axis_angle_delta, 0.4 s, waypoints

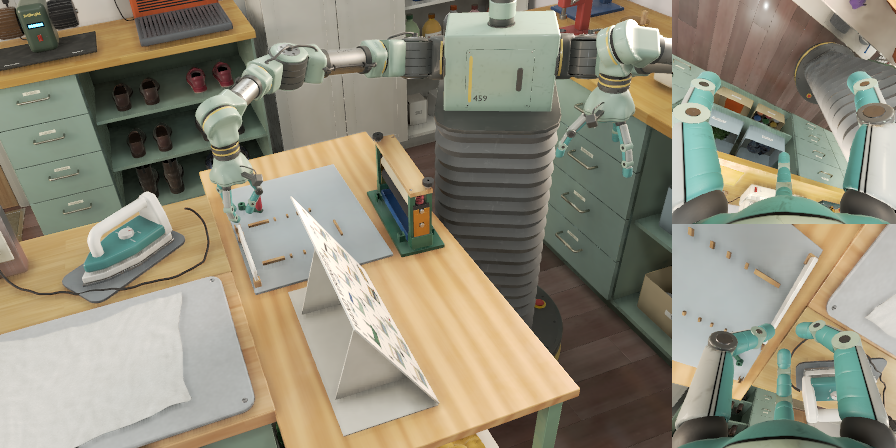R 536 -573 1061, 0 0 -100, 49 -87 0, 30, tips 0 -21 147, 21 12 147, -21 12 146. L 400 210 1154, 0 0 -100, 0 -100 0, 142, tips 0 82 147, 71 -41 147, -71 -41 147. Base. Camera 1642 -54 1875, -78 -21 -59, -19 98 -9

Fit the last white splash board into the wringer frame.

right position: 0.0 0.0 -1.0; rotation: -0.88 -0.48 0.00 0.7; gripper: 4.0; thumb: 0.0 -0.9 0.0; index: 0.5 0.2 0.0; middle: -0.5 0.3 0.0
left position: 0.1 0.0 0.0; rotation: -0.22 0.95 -0.24 0.1
base: 0.0 0.0 0.0
